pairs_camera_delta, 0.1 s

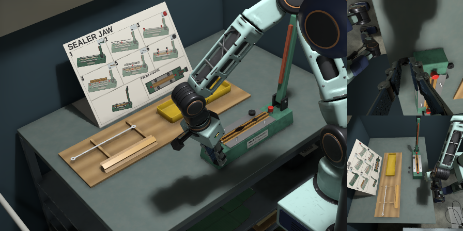R 122 118 1553, 31 56 77, -74 -37 57, 19. Base. Camera 1151, -8 -79 -61

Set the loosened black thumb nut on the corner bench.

position x=-25 y=+17 z=+3 rotation rx=-10.1 ry=-2.3 rz=+11.8 grip=-9 | base forward=+0 left=+0 turn_left=+0.0
